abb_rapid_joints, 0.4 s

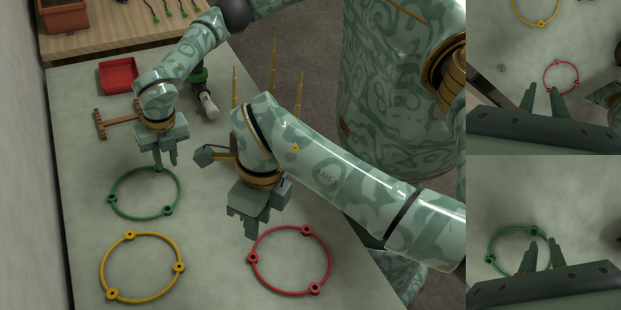R joints 81 3 -83 56 -141 102 97, 572 -17 40, 0 -1 -100, -97 -24 0, 24. L joints 100 66 -85 118 132 -116 50, 433 308 204, 0 0 -100, -65 -76 1, 28. Torso joints 284. Base. Camera 546 719 793, -12 -69 -71, -98 18 0
T_ROB_R: MoveAbsJ [80.9,2.7,-83.1,56.0,-140.8,101.9,97.3], vmax, fine, tool0;
T_ROB_R: g_MoveTo 23.7;
T_ROB_L: MoveAbsJ [100.4,66.1,-85.3,117.6,131.9,-116.3,50.1], vmax, fine, tool0;
T_ROB_L: g_MoveTo 28.2;
Set_torso [284.3];
Set_base [0.0,0.0,0.0];

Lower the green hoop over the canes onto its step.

T_ROB_R: MoveAbsJ [80.2,1.2,-83.5,56.4,-141.4,101.7,99.2], vmax, fine, tool0;
Set_base [0.2,-0.2,0.0];
